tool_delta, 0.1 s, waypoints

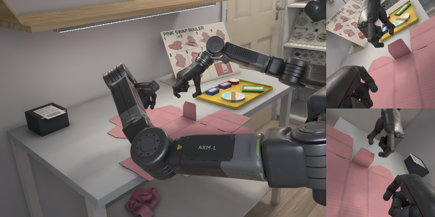R 66 452 1149, -16 98 -7, -89 -17 -41, 34, tips 15 13 110, 16 81 111, 6 44 74, -10 40 66, -21 39 60. L -72 454 1012, 7 98 17, -39 18 -90, 32, tips 16 -14 108, 15 -80 109, 6 -43 74, -10 -40 66, -21 -39 59. Base. Camera 549, -2 39 92, 100 5 0

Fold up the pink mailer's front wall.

R523505494500500500509t500493511i499510514m500500500r500500500l500500500 L524501500503497492500t500500500i500500500m500500500r500500500l501500499 B500500500
